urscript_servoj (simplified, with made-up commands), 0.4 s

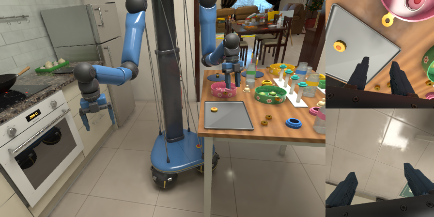R joints 37 29 85 0 -114 -37, 491 -525 113, 0 0 -100, 0 100 0, 94. L joints -8 0 126 -1 -114 3, 437 165 114, 21 -2 -98, 8 100 0, 43. Torso joints 716. Base. Camera 1211 -440 519, -85 23 -48, 31 94 -10
right: servoj([0.6444, 0.5096, 1.4807, -0.0009, -1.9902, -0.6447])
right: rq_move(0)
left: servoj([-0.1462, -0.0068, 2.2031, -0.0098, -1.9830, 0.0579])
left: rq_move(138)
set_torso([0.716])
set_base([0.000, 0.000, 0.0000])

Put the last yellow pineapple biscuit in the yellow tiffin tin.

right: servoj([0.6446, 0.5099, 1.4798, -0.0003, -1.9901, -0.6447])
left: servoj([-0.3680, 0.1392, 1.9567, 0.0024, -1.9782, 0.2858])
set_base([0.000, 0.000, 0.0001])
